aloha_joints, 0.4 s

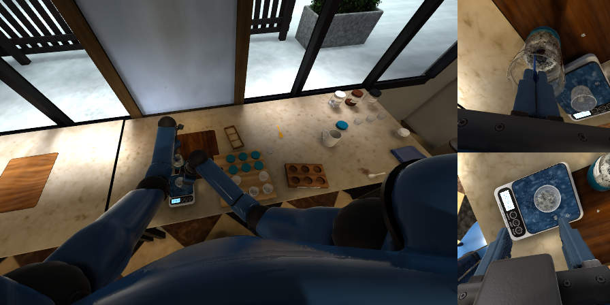R joints -36 15 87 17 -84 -43, 460 139 159, 7 42 -91, 98 -18 -1, 66. L joints -5 37 53 -10 -90 137, 643 201 147, 1 17 -99, -74 -66 -12, 6. Torso joints 770. Base. Head -10 57. Camera 99 -13 922, 53 -10 -84, -18 -98 0
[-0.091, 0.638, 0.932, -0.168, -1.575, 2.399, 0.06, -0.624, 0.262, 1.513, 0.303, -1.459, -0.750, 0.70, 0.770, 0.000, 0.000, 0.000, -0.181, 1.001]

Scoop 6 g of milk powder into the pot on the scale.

[-0.083, 0.575, 1.053, -0.153, -1.530, 2.399, 0.00, -0.624, 0.261, 1.514, 0.303, -1.459, -0.750, 0.70, 0.770, 0.000, 0.000, 0.000, -0.181, 1.000]
